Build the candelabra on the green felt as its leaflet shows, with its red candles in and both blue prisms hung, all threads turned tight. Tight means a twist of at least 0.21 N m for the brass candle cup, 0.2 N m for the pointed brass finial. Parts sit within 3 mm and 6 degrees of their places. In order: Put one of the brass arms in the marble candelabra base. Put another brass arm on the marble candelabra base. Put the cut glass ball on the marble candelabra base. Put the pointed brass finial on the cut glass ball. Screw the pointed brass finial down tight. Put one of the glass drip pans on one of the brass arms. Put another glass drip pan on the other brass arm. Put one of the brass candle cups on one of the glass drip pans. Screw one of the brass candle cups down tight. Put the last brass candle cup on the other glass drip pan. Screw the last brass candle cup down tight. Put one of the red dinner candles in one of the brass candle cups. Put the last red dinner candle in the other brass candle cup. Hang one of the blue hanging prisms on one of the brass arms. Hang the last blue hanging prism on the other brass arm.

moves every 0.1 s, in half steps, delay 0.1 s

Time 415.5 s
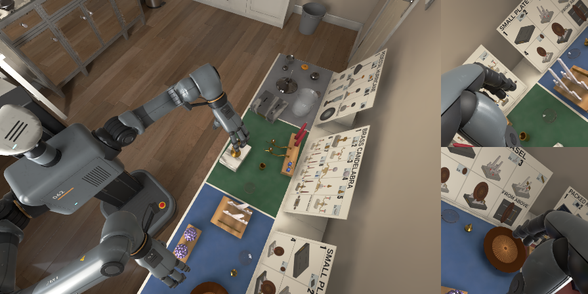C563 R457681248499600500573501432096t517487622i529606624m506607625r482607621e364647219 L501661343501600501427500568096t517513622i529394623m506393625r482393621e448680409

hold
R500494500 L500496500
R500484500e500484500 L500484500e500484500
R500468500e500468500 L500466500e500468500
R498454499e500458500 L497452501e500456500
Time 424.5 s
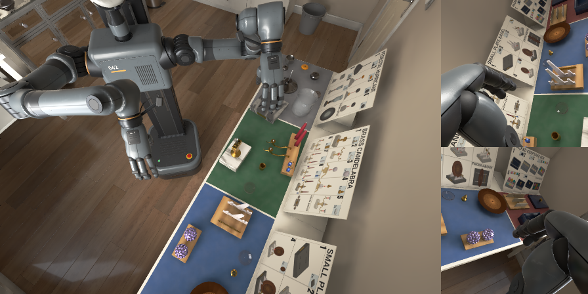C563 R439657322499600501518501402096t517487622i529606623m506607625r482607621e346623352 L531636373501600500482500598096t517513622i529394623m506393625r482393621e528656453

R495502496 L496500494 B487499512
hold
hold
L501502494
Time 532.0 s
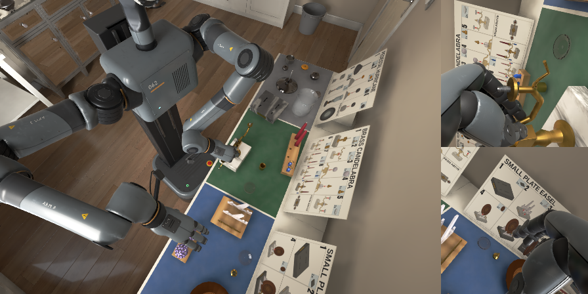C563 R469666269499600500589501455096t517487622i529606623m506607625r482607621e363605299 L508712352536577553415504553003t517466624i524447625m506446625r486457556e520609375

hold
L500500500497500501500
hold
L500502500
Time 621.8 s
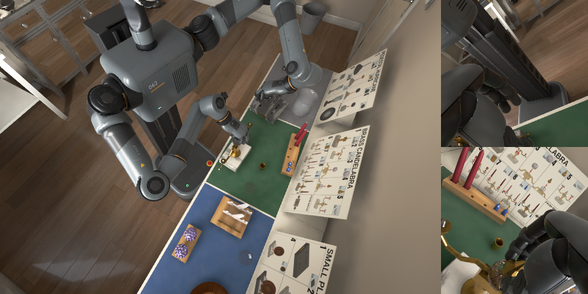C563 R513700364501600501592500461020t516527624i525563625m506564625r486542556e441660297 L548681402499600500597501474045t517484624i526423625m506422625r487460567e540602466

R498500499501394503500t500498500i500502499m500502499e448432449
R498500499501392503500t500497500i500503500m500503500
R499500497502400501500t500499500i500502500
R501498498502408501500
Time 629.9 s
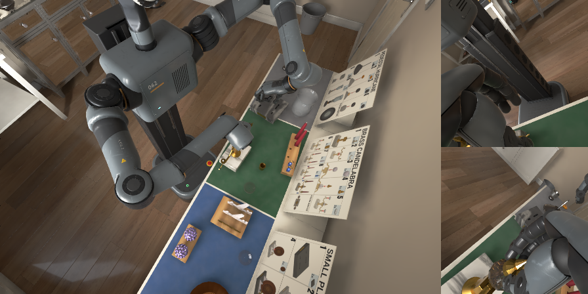C563 R513700364498600502527499596017t514529623i525563624m506563623r486543556e440635289 L547681402499600501597501474045t517484624i526423625m506422625r487460567e540602466

R501500503500514500500
R501500503500512500500
R501500503500512500500t510531488i499488496
R501500503498512499500
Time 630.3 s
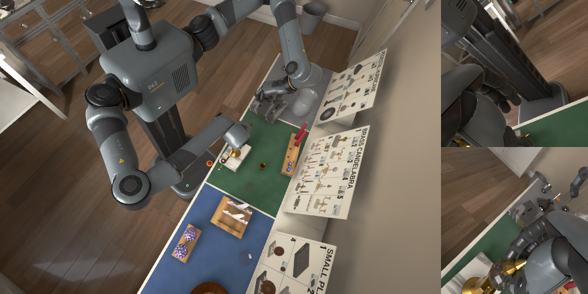C563 R513700364499600502535499594017t514529623i525562624m506563624r486543556e438634288 L547681402499600501597501474045t517484624i526423625m506422625r487460567e540602466

R501500503498514499500
R502500501500514500500
R502500501500512500500
R500500500500496500500
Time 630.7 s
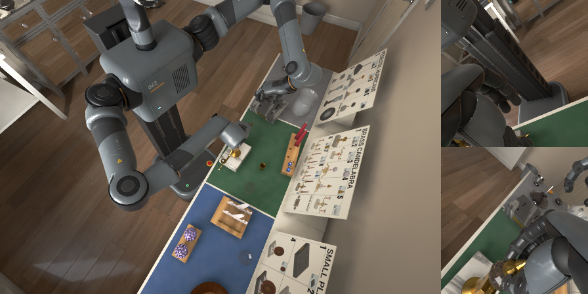C563 R513700364499600502544499590017t515529623i525562624m506563624r486543556e437633287 L547681402499600501597501474045t517484624i526423625m506422625r487460567e540602466

Rt511532488
hold
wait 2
Rt504516495i499494498m500493498
Rt499500500i500499500m500499500
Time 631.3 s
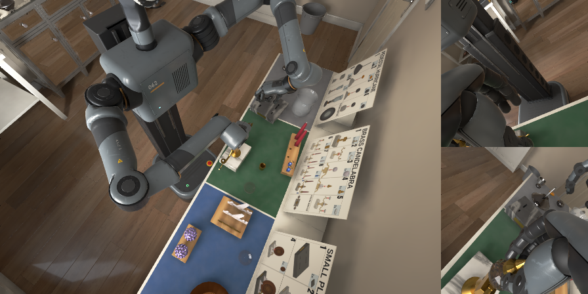C563 R513700364499600502541499591017t517529624i525563624m506564624r486543556e437633287 L547681402499600501597501474045t517484624i526423625m506422625r487460567e540602466

Rt500499500i500501500m500501500
Rt501499500i500502500m500502500
R500500500t501499500i500502500m500502500
Rt501498500i500503500m500503500
Rt501497500i500504500m500503500
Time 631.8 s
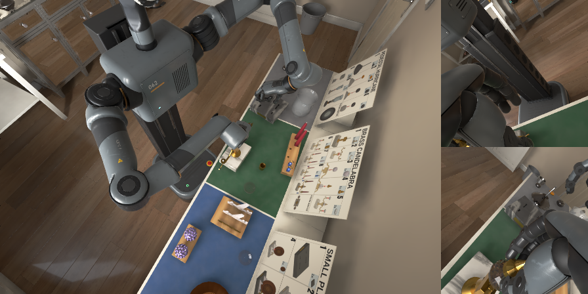C563 R513700364499600502541499591023t516526624i525565624m506566624r486543556e437633287 L548681402499600501597501474045t517484624i526423625m506422625r487460567e540602466

Ri500502500m500501500
Ri500501500r500499504
Ri500501500m500501500r500499505
Rt500501499r500499505
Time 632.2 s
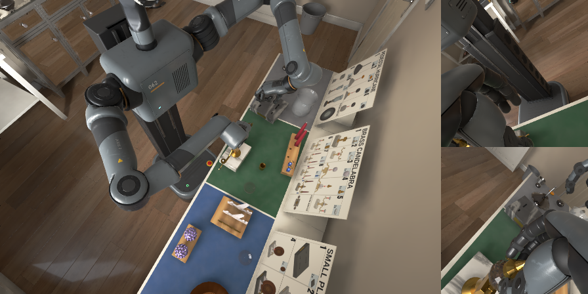C563 R513700364499600502541499591028t517523624i525568624m506568624r487542558e437633287 L547681402499600500597501474045t517484624i526423625m506422625r487460567e540602466

R500500500r500499505
Rt500501500r500499505
Rr500499504
hold
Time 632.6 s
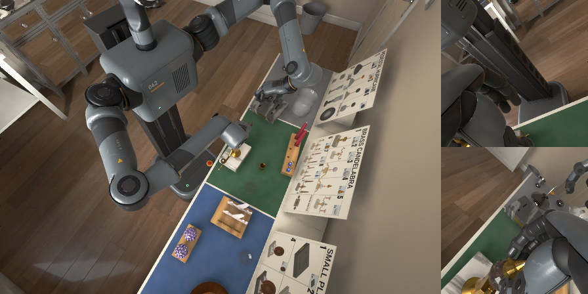C563 R513700364499600502541499591028t517524623i526569624m506569624r487541565e437633287 L547681402499600500597501474045t517484624i526423625m506422625r487460567e540602466

R500492500 L499504493500498500500t500505500i501494500m500495500
R500478500 L494510482500496500500t500511500i501489500m500489500
R500462500 L492520468500494500500t500514500i501487500m500487500
R498448499500498500500 L489528454500490500500i501491500
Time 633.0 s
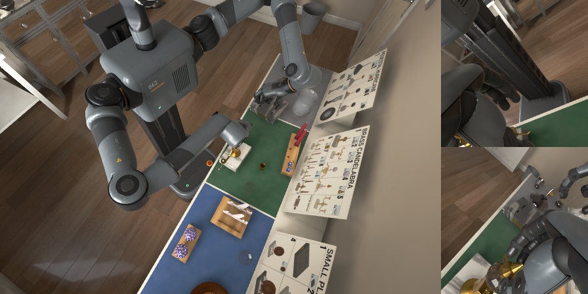C563 R513697365499600502541499591028t517524624i526569624m506569624r487540566e437632287 L547683400499600501597501476060t517491624i527415625m506415625r487460567e541602464

R491448490 L487536440500488500500
R478458475 L484544426498486499500
R463474458 L482550416498482499500e524512428
R448490443 L479550413497482501500e522518423
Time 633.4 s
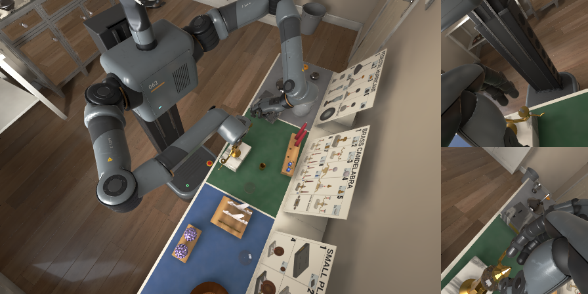C563 R510687361499600501540499591028t517524624i526569624m506569624r487540566e433628285 L544691386499600501599501486074t517499624i528408625m506408625r487460567e546604453

R445498440 L477552412497482501500e517522425
R451500446 L479552413498482499500e513526423
R463500458 L481552413498480499500
R475500472 L481552412498480499500
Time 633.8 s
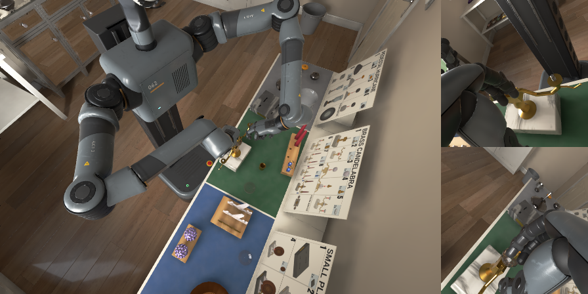C563 R499686349500600502541499591028t517524624i526569624m506569624r487540566e417626281 L540703366499600501600501500074t517499624i528408625m506408625r487460567e550608436

R486500483 L481554413498482499500
L481552412497482501500e495542426
Re500494500 L480552411497480501500e488538425
L480552411498480499500e485548433
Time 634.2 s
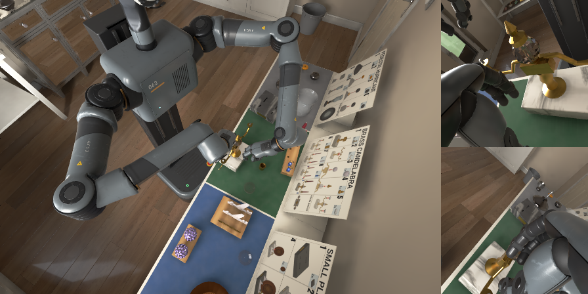C563 R496686346499600501540499591028t517524624i526569624m506569624r487540566e412625280 L536714347498600501599502514074t517499624i528408625m506408625r487460567e550617419

L480552415496482498500
L483550419496484498500
L486548431498486499500
L489548450498488499500
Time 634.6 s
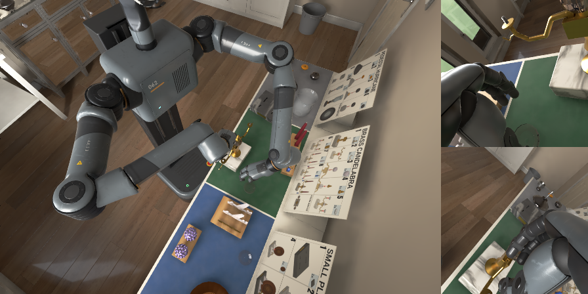C563 R496686346499600501540499591028t517524624i526569624m506569624r487540566e412624280 L532726329498600500596502527074t517499624i528408625m506408625r487460567e546629405

L494544469
R499500502 L497534486
L499522497498498499500
L502510501
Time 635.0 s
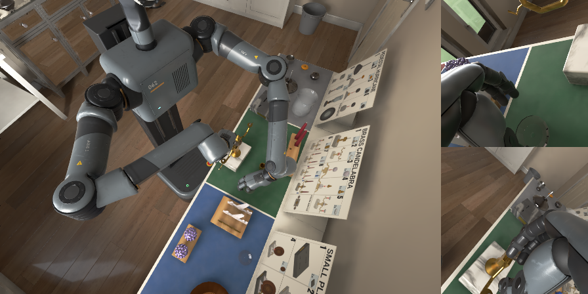C563 R496686346499600501540499592028t517524624i526569624m506569624r487540566e412624280 L531735323498600500595502530074t517499624i528408625m506408625r487460567e542638398

L502502501
hold
hold
hold
L505504498
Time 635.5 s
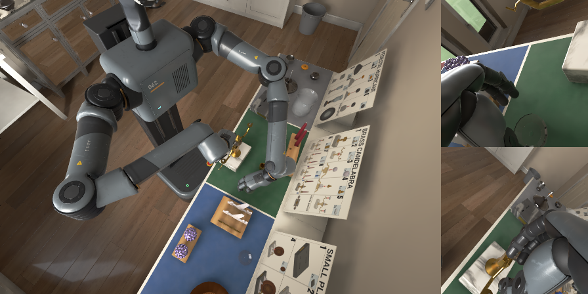C563 R496686346499600501540499591028t517524624i526569624m506569624r487540566e412624280 L531735323499600499595501531074t517499624i528408625m506408625r487460567e542638398

L508512497
L505522498
L501528498
L501528498
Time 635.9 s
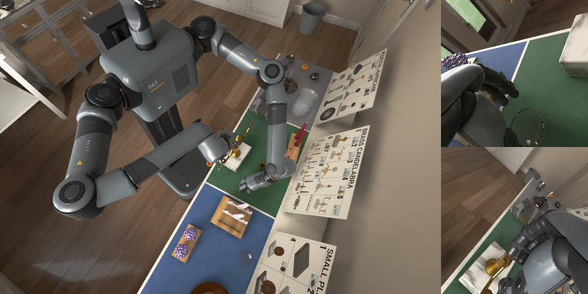C563 R496686346499600501540499591028t517524624i526569624m506569624r487540566e412624280 L533739323499600500595501531074t517499624i528408625m506408625r487460567e540641397

L498528499
L500522500
L500516500
L500508500
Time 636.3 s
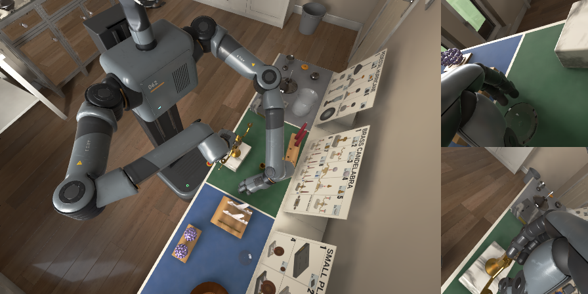C563 R496686346499600501540499591028t517524624i526569624m506569624r487540566e412624280 L533744323499600500595501531074t517499624i528408625m506408625r487460567e538646395

hold
Lt500499500
hold
Li500502500m500503500
Lt500496500i500504500m500505500
Li500504500
Li500504500m500505500
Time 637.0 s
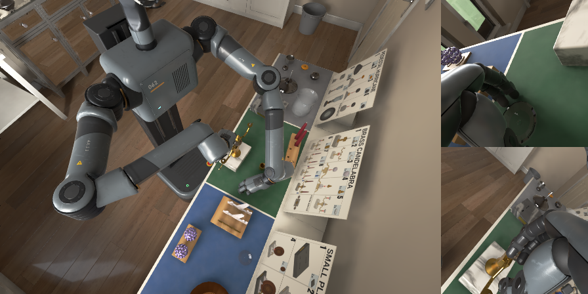C563 R496686346499600501540499591028t517524624i526569624m506569624r487540566e412624280 L533745323499600500595501531070t517498624i527411625m506412625r487460567e538647395

Lt500496500i500504500m500505500
Lt500496500i500504500m500505500
Lt500496500i500505500m500505500
Lt500496500i500505500m500505500
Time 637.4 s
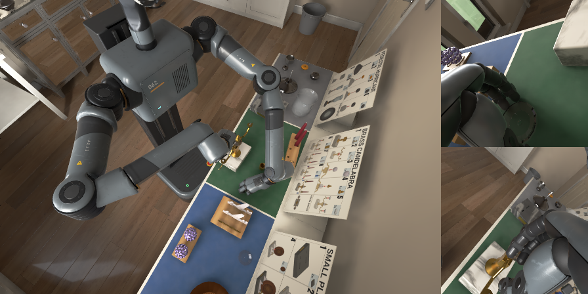C563 R496686346499600501540499591028t517524624i526569624m506569624r487540566e412624280 L533745323499600500595501531062t517495624i527416625m506417625r487460567e538646395

Lt500496500i500505500m500505500
Lt500495500i500505500m500505500
Li500505500m500505500
Lt500499500i500505500m500501500
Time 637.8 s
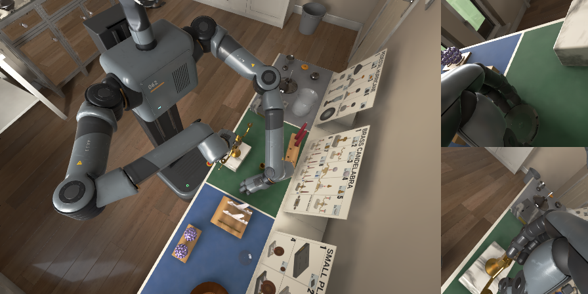C563 R496686346499600501540499591028t517524624i526569624m506569624r487540566e412624280 L533745323499600500595501531054t517493624i526422625m506423625r487460567e538646395

L500502500i500502500
L500504500t500495500m500503499
Lt501490500i500503500m500505499r500500497
Lt501487499i500504499m500506498
L500506500r500500497
Lt500487500i500505499m500506499r500500497
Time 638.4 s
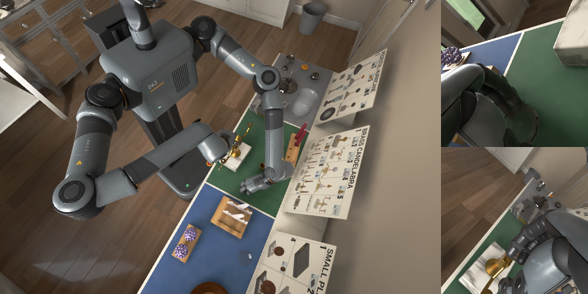C563 R496686346499600501540499591028t517524624i526569624m506569624r487540566e412624280 L533745323499600500595501531051t517492624i526424625m506424625r487459564e538647395

L497504501i500506499r500500497
Lt500487500r500500497
Lr500500497
hold
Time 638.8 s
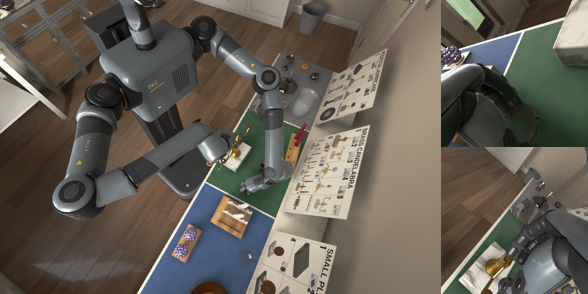C563 R496686346499600501540499591028t517524624i526569624m506569624r487540566e412624280 L533745323500600500595500531051t517492624i526425624m506425625r487459561e538646395

Li500504500r500499497
R499498497 L500502500
R494490493 L500492500
R488478486 L497476501i500505499r500499499
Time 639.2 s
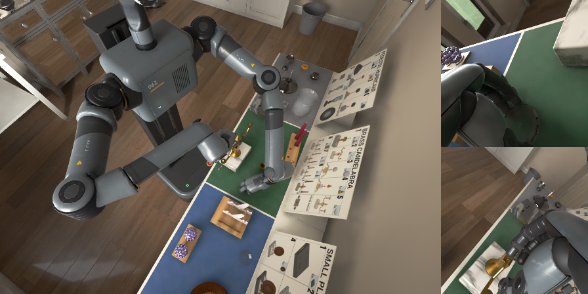C563 R496686346499600501540499591028t517524624i526569624m506569624r487540566e412624280 L533745323500600500595500531051t517492624i526424625m506425625r487459558e538646395

R481462479 L497458503
R474450474 L491448505
R467438466 L483440508e522448520
R463428460 L477432514e523438523
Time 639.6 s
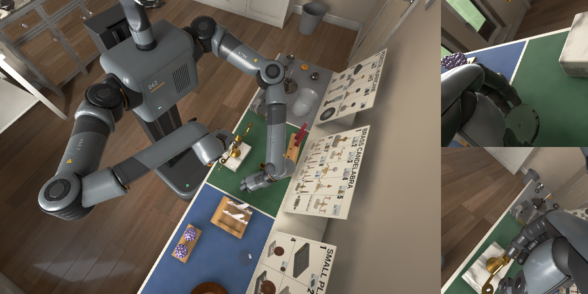C563 R492679341499600501540499591028t517524624i526569624m506569624r487540566e406620280 L532737323499600499595501531051t516491624i526424625m506424625r486458557e541641398

R462426457 L471422518502498501500
R463428458 L465414520
R467438464 L465410522503498499500e513428530
R473448471 L465410522e507426529
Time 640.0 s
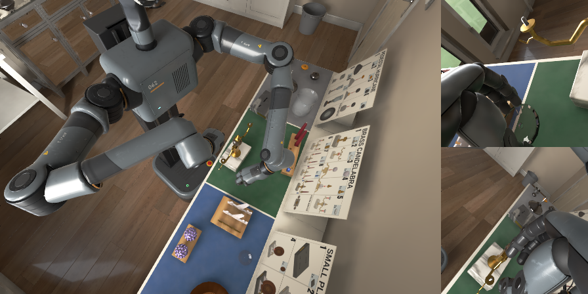C563 R484663332500600501540499591028t517524624i526569624m506569624r487540566e393613283 L525720326499600499595501532051t516491624i526424624m506424625r486458557e546627405

R481462479 L461412520e503430529
R488474486 L457416523502498501500
R494488493 L445434531504498500500
L434456537504498500500
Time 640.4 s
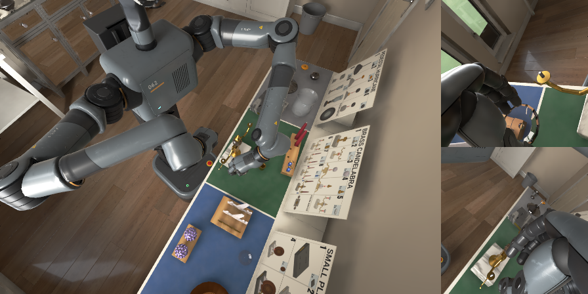C563 R480654327499600501540499591028t517524624i526569624m506569624r487540566e387610285 L516701330499600500594501533051t516491624i526424624m506424625r486458557e547611412

L431480538e494462515
L439498535502496501500e491468505
L454514526
L471524516
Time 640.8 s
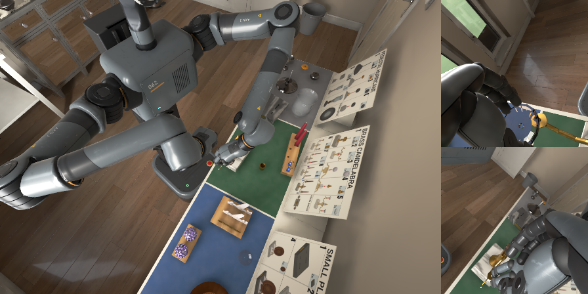C563 R480654327499600501540499591028t517524624i526569624m506569624r487540566e387610285 L502695338499600502593500535051t516491624i526424624m506424625r486458557e546602415

L487530510502500501500
L496526505
L499516502
hold
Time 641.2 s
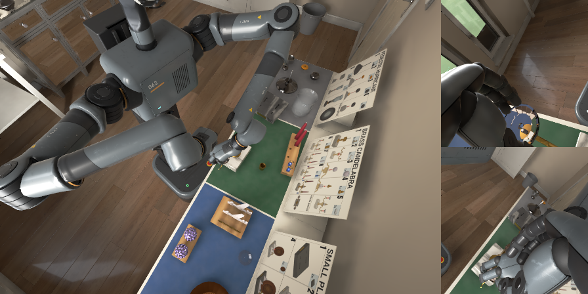C563 R480654327499600501540499591028t517524624i526569624m506569624r487540566e387610285 L498700340499600503593500536051t516491624i526424624m506424625r486458557e546604413

hold
hold
hold
L502500496
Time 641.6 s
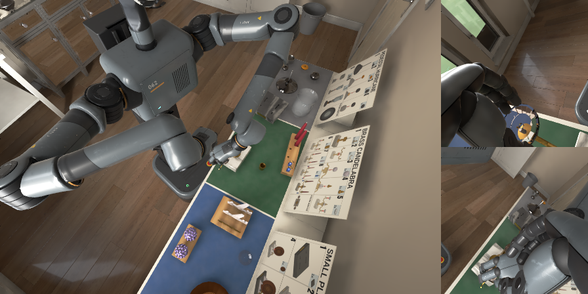C563 R480654327499600501540499591028t517524624i526569624m506569624r487540566e387610285 L498701340499600503593500536051t516491624i526424624m506424625r486458557e546604413

L501502492501498498500
L501504494
L500506496
L501506498
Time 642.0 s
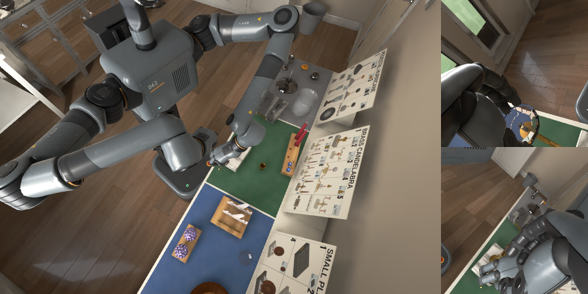C563 R480654327499600501540499591028t517524624i526569624m506569624r487540566e387610285 L498702339500600503593499537051t516491624i526424624m506424625r486458557e545604412

L500506500
L499506502
L499506502
L500508500
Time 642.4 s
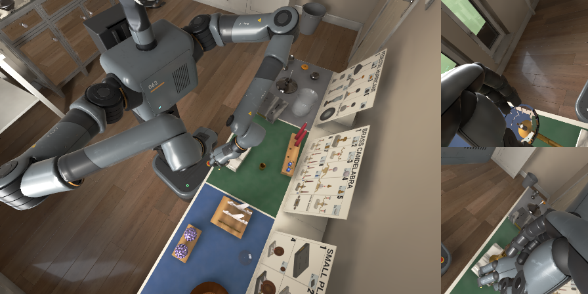C563 R480654327499600501540499591028t517524624i526569624m506569624r487540566e387610285 L498703339500600503593499537051t516492624i526424624m506424625r486458557e546605412

L500506500
L500506500
L500506500
L500506500
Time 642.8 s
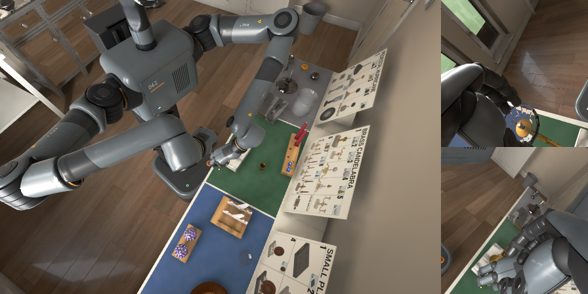C563 R480654327499600501540499591028t517524624i526569624m506569624r487540566e387610285 L498705339500600503593499537051t516492624i526424624m506424625r486458557e546606411

L500506500
hold
hold
L500500500
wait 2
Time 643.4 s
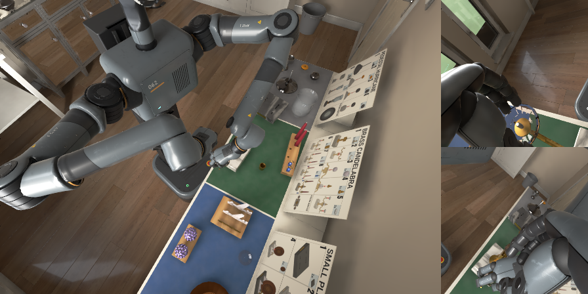C563 R480654327499600501540499591028t517524624i526569624m506569624r487540566e387610285 L498705339500600503593499537051t516492624i526424624m506424625r486458557e546606411

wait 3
Lt500493500i500503500m500504499
Lt500499500i500501500m500501500
Lt500501500i500499500m500499500
Lt500501500i500498500m500498500
Lt500502500i500498500m500497500
Lt500502500i500497500m500497500
Lt500504500i500496500m500496500
Lt500502500i501493500m500494500r500501503
Lt500499500m500494500r500502506
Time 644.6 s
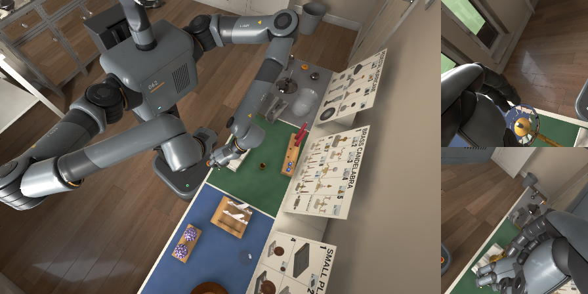C563 R480654327499600501540499591028t517524624i526569624m506569624r487540566e387610285 L498706339500600503593499537059t516495624i527420625m506420625r486458557e546607411

Lt501496500r500502507
Lr500501506
Lr500500504
hold
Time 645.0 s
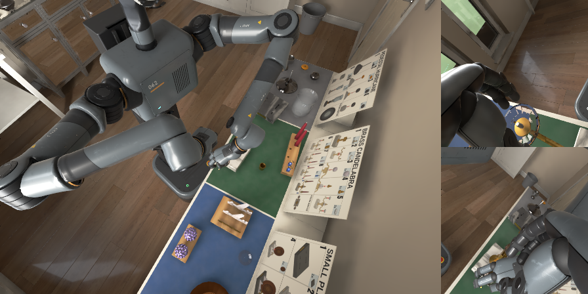C563 R480654327499600501540499591028t517524624i526569624m506569624r487540566e387610285 L498706339500600503593499537062t517494624i527415625m506414625r487460564e546607411

hold
R502500486t500495500i501506500m500505500 L500486500t500498500
R507500468500502500500t500489500i501511500m500511500 L500472500
R516500452500506500500t500484500i501515500m500515500 L500462500t500499500
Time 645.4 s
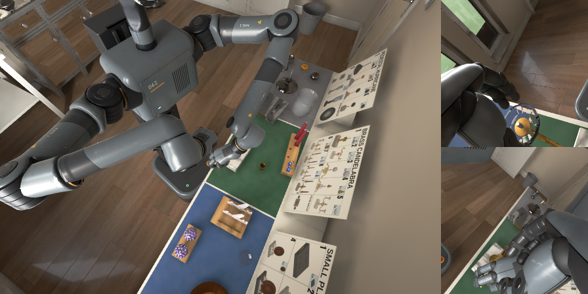C563 R480654326499600501540499591030t517524624i526570624m506570624r487540566e387610285 L498705339500600503593499537062t517493624i527415625m506414625r487460566e546606411

R525500441500512500500t500482500i502517500m500517500 L499458502
R536500426500518500500t500486500i501513500m500513500 L500462500500500500500r500500501
R543500416500524500500 L500472500
R546500409498526499500e525506493 L500486500
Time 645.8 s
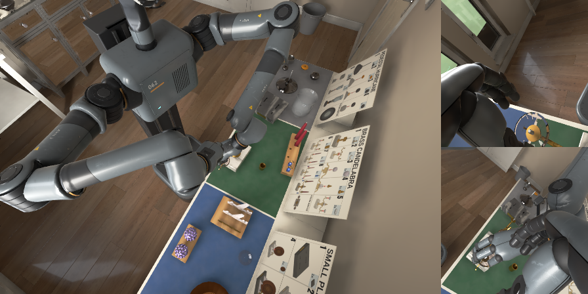C563 R485654313499600502548499588068t517504624i527589625m506589624r487540566e390612284 L498696339500600503593499537061t517492624i527415625m506414625r487460566e546603415

R547500405498526499500e527504494
R546508407498528499500e529508493 Le497494497
R548520409498530499500e529512493
R543542416498532499500
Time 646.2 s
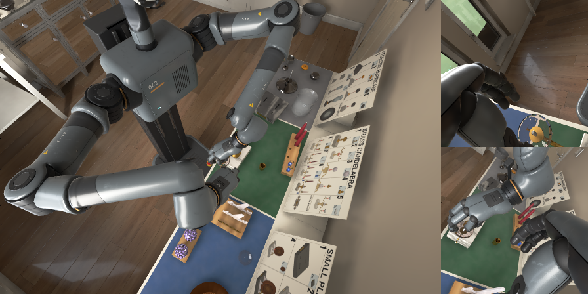C563 R495655293499600502565499576074t517501624i528592624m506592624r487540566e396614282 L498694339500600503593499537061t517492624i527415625m506414625r487460567e545601415

R538562427499534497500
R532578442499534497500
R528588451498534499500
R526594455498534499500
